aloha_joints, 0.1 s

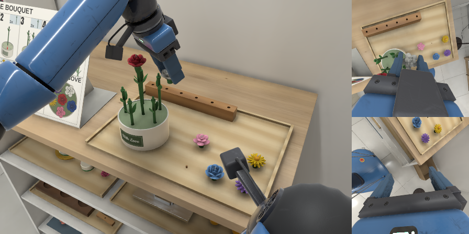R joints 8 -32 136 15 -79 104, 332 -196 985, 44 19 -88, 84 -42 34, 94. L joints -12 15 106 5 -98 -11, 570 89 1051, 35 -17 -92, -43 -90 0, 39. Torso joints 804. Base. Camera 90 -211 1375, 67 40 -62, 51 -86 -1
[-0.212, 0.261, 1.844, 0.094, -1.714, -0.197, 0.42, 0.147, -0.567, 2.374, 0.260, -1.373, 1.823, 1.00, 0.804, 0.000, 0.000, 0.000]

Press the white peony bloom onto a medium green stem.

[-0.184, 0.287, 1.847, 0.085, -1.741, -0.173, 0.01, 0.148, -0.568, 2.374, 0.260, -1.373, 1.822, 1.00, 0.804, 0.000, 0.000, 0.000]
